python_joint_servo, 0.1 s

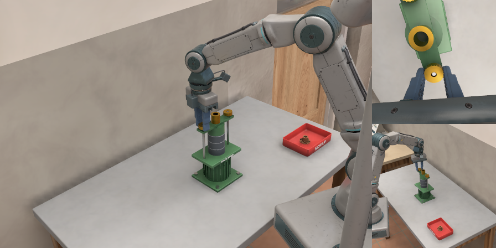R joints -41 22 0 95 1 63 117, 442 328 1023, -1 0 -100, -97 -23 1, 29. Torso joints 481. Camera -646 733 1719, 82 -26 -51, -34 -94 -6
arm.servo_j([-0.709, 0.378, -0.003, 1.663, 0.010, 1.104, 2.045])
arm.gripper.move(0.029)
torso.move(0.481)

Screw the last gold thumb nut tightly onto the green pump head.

arm.servo_j([-0.713, 0.376, -0.006, 1.669, 0.004, 1.094, 2.057])
arm.gripper.move(0.044)
